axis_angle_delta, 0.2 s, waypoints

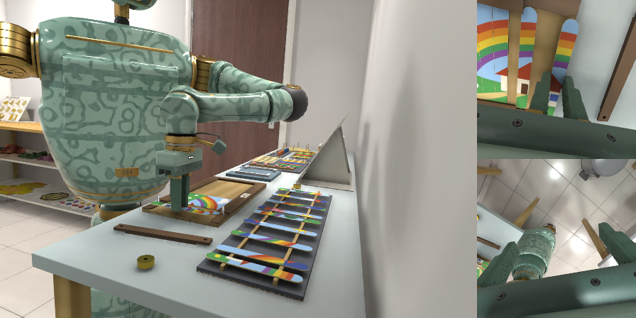R 529 -355 324, 0 0 -100, 0 -100 0, 110. L 364 80 35, 0 0 -100, 64 -77 0, 17. Base. Camera 946 -106 240, -86 48 -16, 48 87 5

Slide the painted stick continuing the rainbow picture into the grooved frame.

right position: 0.0 0.0 0.0
left position: 0.0 0.0 -1.3; rotation: 0.06 -0.96 0.28 0.5; gripper: 1.2
base: 0.0 0.0 0.0
